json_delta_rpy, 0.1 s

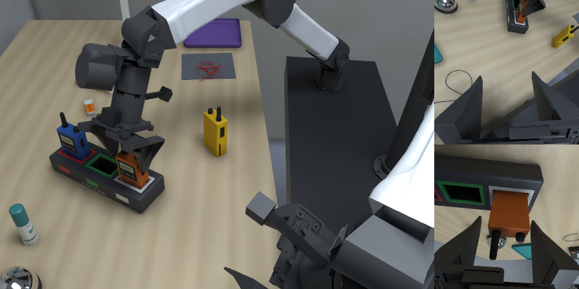R 478 48 99, 21 40 -89, -90 43 -2, 75. L 243 300 207, 56 -53 -63, -38 -85 37, 75. Camera 248 632 671, 8 -75 -66, -99 -11 1

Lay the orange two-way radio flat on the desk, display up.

{"right": {"grip": 0.94}}
